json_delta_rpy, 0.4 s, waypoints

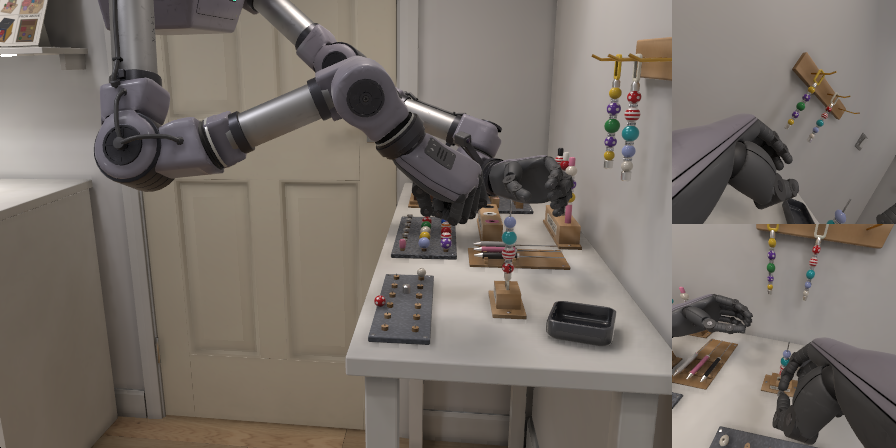R 491 -296 124, 1 44 -90, 98 -17 -7, 0, tips 16 36 109, 22 54 111, 5 43 68, -12 41 60, -27 39 55. L 619 -186 142, 0 -98 -19, -95 6 -29, 21, tips 15 -29 125, 22 -65 126, 5 -65 125, -12 -65 122, -32 -65 109. Base. Camera 481 -1140 338, -17 95 -25, 99 17 -2

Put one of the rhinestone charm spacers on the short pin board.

{"right": {"position": {"x": -36.1, "y": -0.1, "z": -76.0}, "rotation": {"roll": 0.0, "pitch": 0.0, "yaw": 6.5}, "thumb": {"thumb_x": 0.8, "thumb_y": 3.7, "thumb_z": -1.5}, "index": {"index_x": 0.0, "index_y": -3.8, "index_z": -2.0}, "middle": {"middle_x": 0.0, "middle_y": 0.0, "middle_z": 0.3}, "ring": {"ring_x": 0.1, "ring_y": -0.5, "ring_z": 0.3}, "little": {"little_x": 0.2, "little_y": 0.1, "little_z": -0.1}}, "left": {"position": {"x": 0.1, "y": -0.1, "z": 0.0}, "grip": 0.21, "thumb": {"thumb_x": 0.0, "thumb_y": -0.8, "thumb_z": -0.5}, "index": {"index_x": -0.1, "index_y": 0.1, "index_z": -0.4}, "middle": {"middle_x": 0.0, "middle_y": 0.0, "middle_z": 0.1}, "ring": {"ring_x": -0.3, "ring_y": 0.0, "ring_z": 0.0}, "little": {"little_x": 0.1, "little_y": -0.3, "little_z": 0.0}}, "base": {"forward": 0.0, "left": -0.1, "turn_left": 0.0}}
